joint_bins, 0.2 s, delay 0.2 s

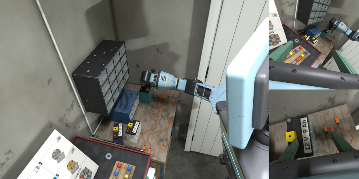R joints 44 59 -12 68 22 -98 -90, 401 -740 165, -17 -54 -82, -96 29 0, 88. L joints 67 44 -36 114 -78 54 -20, 481 87 414, 23 -93 -28, -96 -27 12, 110. Torso joints 480. Base. Camera 397 331 1077, 10 -75 -66, -99 -5 -9

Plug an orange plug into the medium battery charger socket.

105 126 135 126 131 148 133 67 128 128 128 128 128 128 128 255 128 128 128 128
